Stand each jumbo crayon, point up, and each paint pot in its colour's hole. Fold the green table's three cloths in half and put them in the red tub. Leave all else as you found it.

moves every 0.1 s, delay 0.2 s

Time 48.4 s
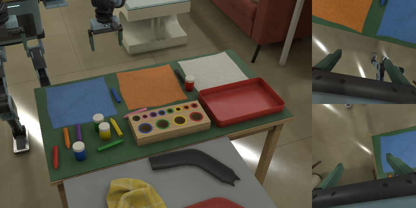C542 R368687533501600501594499534110e292644537 L452713582500600501406500466110e470670655

hold
B500501500
B502503500
B504506500
B506510500
B507513500
B509516500
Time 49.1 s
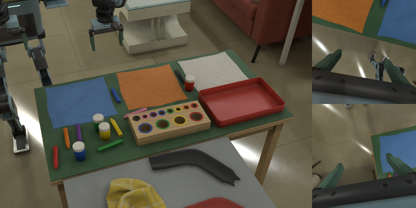C542 R369687533501600501594499534110e293644536 L453713582500600501406500466110e471670655

B510519500
B512521500
B514523500
B515526500
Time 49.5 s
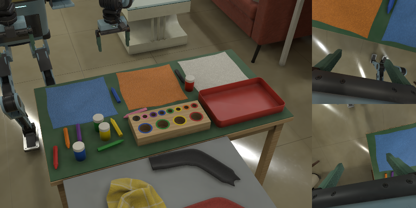C542 R377687532501600501594499534110e301644535 L461713580500600501406500466110e479670654

B516529500
B518531499
B519533499
B519534500
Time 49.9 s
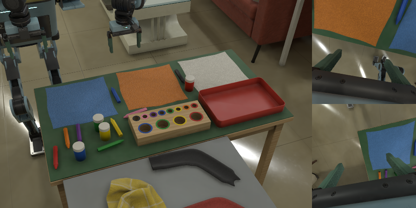C542 R389687530501600501594499534110e313644533 L474713578500600501406500466110e491670651

B520536500
B521537500
B522538500
B522538500
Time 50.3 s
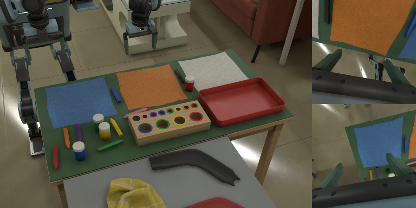C542 R406687527501600501594499534110e330644530 L490713575500600501406500466110e509670648

B522539500
B522539500
B523539500
B522539499
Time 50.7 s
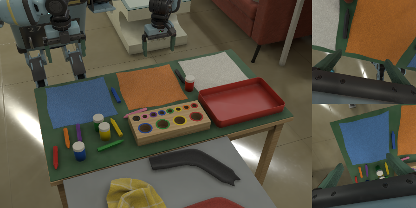C542 R425687524501600501594499534110e349644527 L510713572500600501406500466110e528670645

B522538499
B521537500
B520536500
B520535500
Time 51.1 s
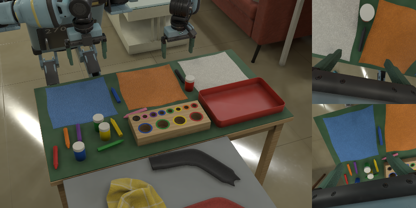C542 R445687520501600501594499534110e369644524 L529713568500600501406500466110e547670642

B519533500
B518531500
B517529500
B516527500
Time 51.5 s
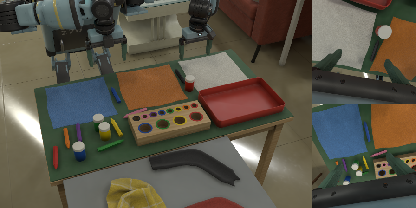C542 R462687517500600501594499534110e386644521 L547713566500600501406500466110e565670639

B514525500
B512523499
B511520500
B510517500
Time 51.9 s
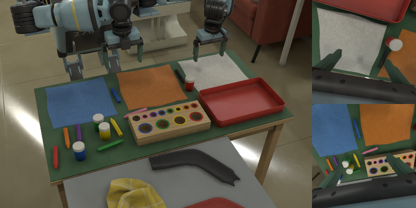C542 R476687515500600501594499534110e400644519 L560713563500600501406500466110e578670636

B508514500
B506510500
B504507500
B502504500
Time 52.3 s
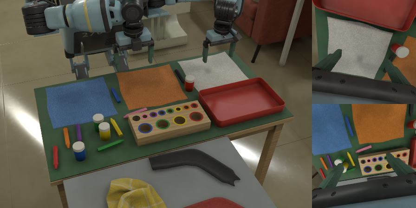C542 R485687513500600501594499534110e408644517 L569713562500600501406500466110e587670635

hold
hold
R494507492498498499495
R488515483495496497486
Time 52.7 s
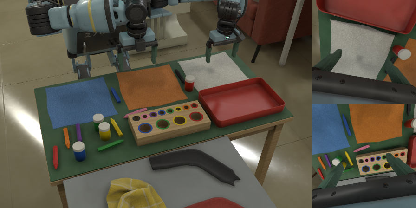C542 R487687513500600501594499534110e411644517 L571713561500600501406500466110e589670635

R482521476493494495500
R478524472491492495492
R477526469490491495500
R478527469490492495491
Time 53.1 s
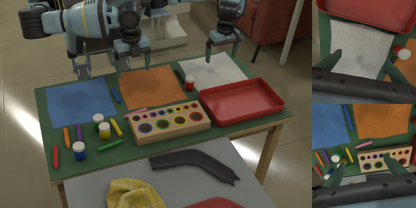C542 R482693507505600494592498539096e403647514 L571713561500600501406500466110e589670635

R478526470491492494500
R477526470491492494492
R477526469490492495500e463515498
R478525471490492495494
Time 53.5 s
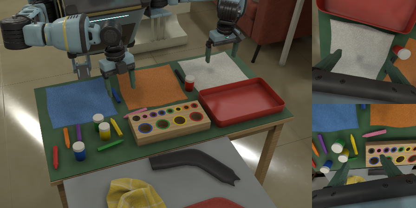C542 R472704494514597481586497551079e388654510 L571713561500600501406500466110e589670635

R481522475492493495500
R484519478493494496497
R488514483495495497500
R491510488496497498500
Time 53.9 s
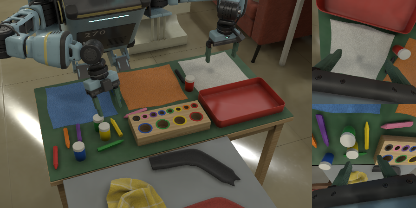C542 R463715481525592470579499561065e373662509 L571713561500600501406500466110e589670635

R495505494
hold
R500500500500500500500
hold
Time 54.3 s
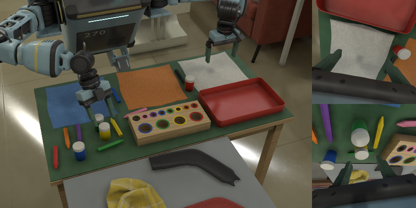C542 R458720475529589465576500565062e367665510 L571713561500600501406500466110e589670635

R500501500500500500497
R500506499500500500497
R501511499
R501514498
R500514498500500500497
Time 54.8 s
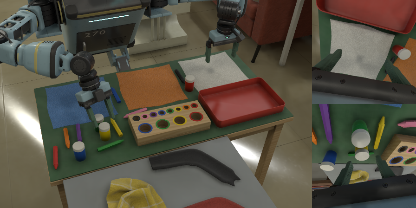C542 R458721475529589465576500565059e367666510 L571713561500600501406500466110e589670635

R500514498
R500513498
R500508499
hold
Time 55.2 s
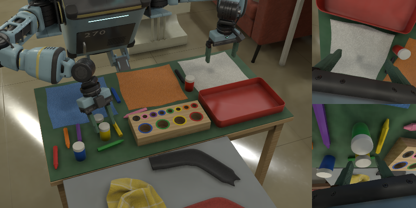C542 R459728474529589465576500565056e368669509 L571713561500600501406500466110e589670635

hold
R500500500500500500496
hold
R500500500500500500496
R500500500500500500496
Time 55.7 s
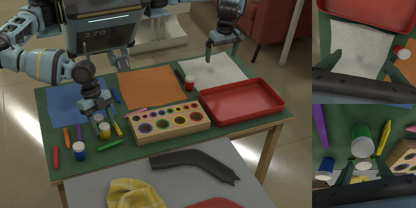C542 R459729474529589465576500565054e368670509 L571713561500600501406500466110e589670635

R500500500500500500496
R500500500500500500496
R500500500500500500496
R500500500500500500496
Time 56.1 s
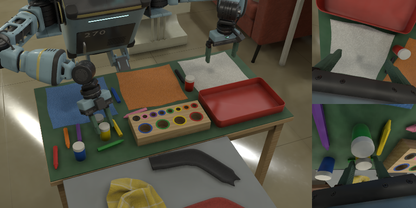C542 R459729474529589465576500565046e368670509 L571713561500600501406500466110e589670635

R500500500500500500496
R500500500500500500496
R500500500500500500496
hold
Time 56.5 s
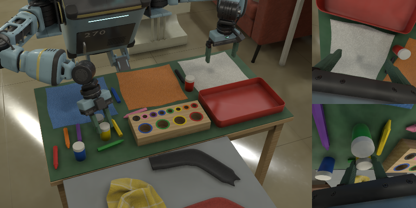C542 R459729474529589465576500565039e368670509 L571713561500600501406500466110e589670635

R500500500500500500496
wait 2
R500488500
R500475500e498485502
R503464501
R508461502
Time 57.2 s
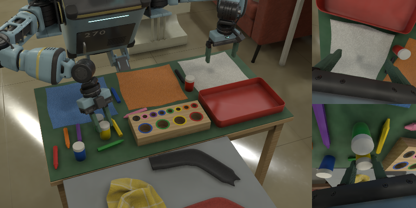C542 R459725474529589465576500565038e368669509 L571713561500600501406500466110e589670635

R523470504
R537484506
R544494508
R545498509e542496498
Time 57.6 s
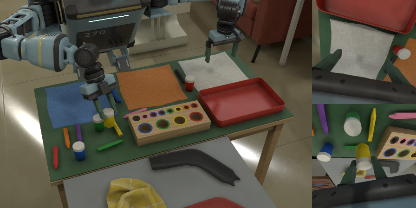C542 R465712475529589466576500565038e372662510 L571713561500600501406500466110e589670635

R545499509e544497500
R546499508e544497503
R545500508
R545501509
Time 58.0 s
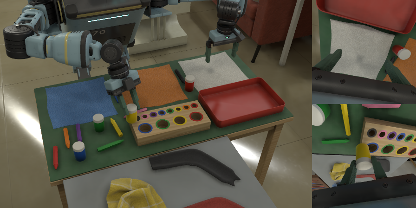C542 R485710479529589466576500565038e391660508 L571713561500600501406500466110e589669635

R546499509
R545500509
R545500508
R544500508
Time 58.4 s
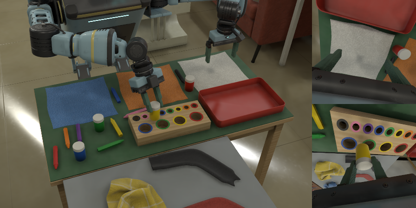C542 R505711483529589466576500565038e411661512 L571713561500600501406500466110e589669635

R538504507
R529510506
R515514503
R504513500
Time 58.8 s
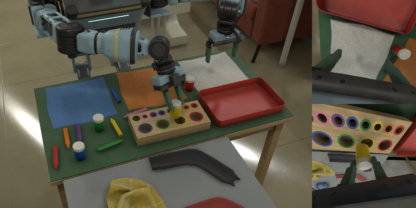C542 R523712486529589466576500565038e430663520 L571713561500600501406500466110e589669635

R500509499500500499500
hold
hold
hold
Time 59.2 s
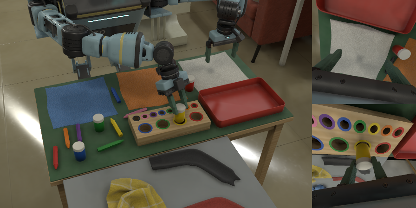C542 R525717486530589466576499565038e434667522 L571713561500600501406500466110e589669635

hold
R502500500
R502501500
hold
R500503500499500500500
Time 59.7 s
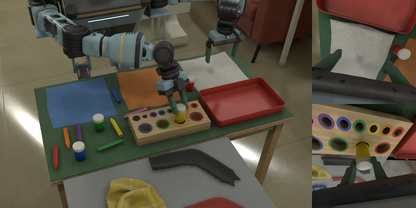C542 R526717486530589466576499565038e434667522 L571713561500600501406500466110e589669635

R500504500
R500505500
R500505500
R500506500
